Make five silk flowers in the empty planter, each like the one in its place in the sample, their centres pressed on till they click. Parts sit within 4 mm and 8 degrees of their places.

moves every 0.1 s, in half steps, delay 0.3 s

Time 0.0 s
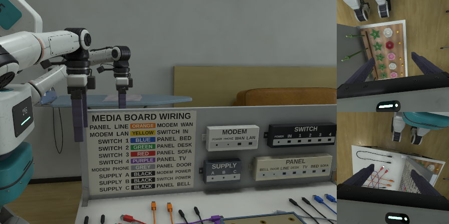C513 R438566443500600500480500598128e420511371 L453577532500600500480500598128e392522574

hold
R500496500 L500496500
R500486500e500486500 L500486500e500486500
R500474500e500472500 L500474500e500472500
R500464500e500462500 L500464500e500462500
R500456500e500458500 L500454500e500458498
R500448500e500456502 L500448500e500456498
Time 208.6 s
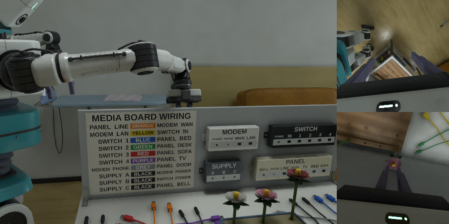C513 R519585498508594468597500522026e482511452 L377561569514599494539500592128e294504585

hold
hold
R500500500500500500474
hold
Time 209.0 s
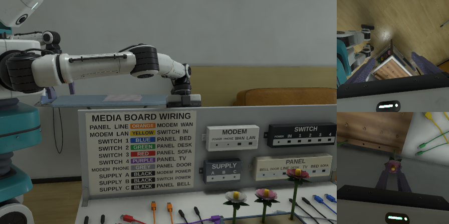C513 R519589498507594468597500522026e483513453 L377561569514599494539500592128e294504585

hold
hold
hold
hold
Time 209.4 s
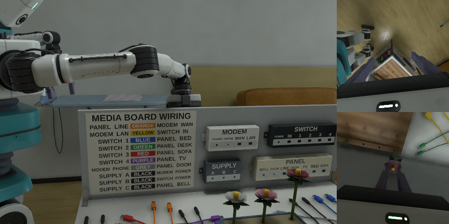C513 R519589498507594468597500522026e483513453 L377561569514599494539500592128e294504585

R500498500
R500484500
R500468500
R500458500
R500456502
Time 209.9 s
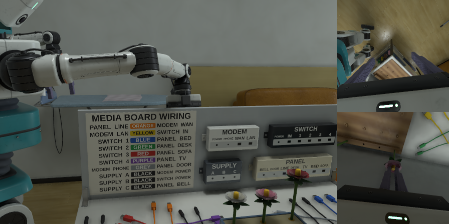C513 R519589498507594468597500522013e483513452 L377561569514599494539500592128e294504585

R497458512
R497462522
R496470526
R497482522
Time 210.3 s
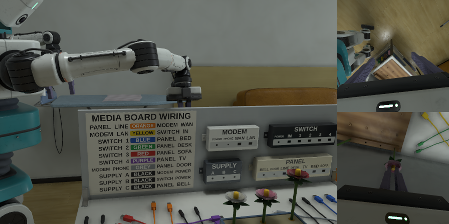C513 R519581498508595468597500522013e482509452 L377561569514599494539500592128e294504585

R497492512
hold
hold
hold
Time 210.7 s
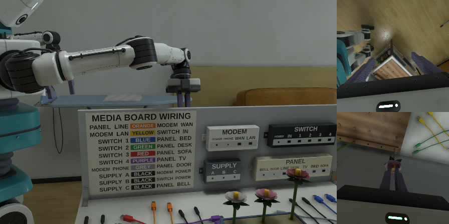C513 R518574503507594468597500522013e480507457 L377561569514599494539500592128e294504585

R504480502502494500500
R508458505504488500500
R508434505504482500500
R508414505502474498500
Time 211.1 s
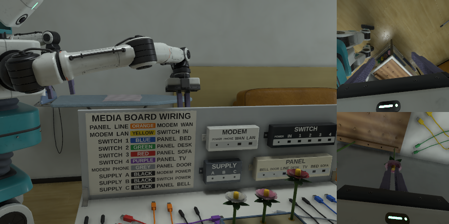C513 R518574503507594468597500522013e480507457 L377561569514599494539500592128e294504585

R508400505500470498500
R506396502500470498500
R504396500500468498500e482446497
R502394496498468498500e472436492
